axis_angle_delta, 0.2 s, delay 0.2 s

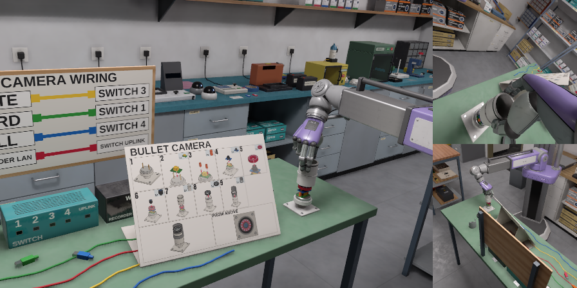R 620 -215 152, 0 0 -100, -3 100 0, 49, tips 15 14 122, 24 78 123, 6 78 123, -8 29 64, -17 31 56. Base. Camera 300 890 604, 47 -81 -35, -85 -53 8

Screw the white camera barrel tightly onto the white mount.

position: 0.0 0.0 -0.9; rotation: -0.81 -0.56 0.17 0.1; gripper: 3.4; thumb: 0.1 1.9 -0.4; index: -0.1 -1.1 -0.1; middle: 0.0 -1.0 -0.2; ring: 0.0 0.0 -0.1; little: 0.1 0.0 0.1
base: 0.0 0.0 0.0
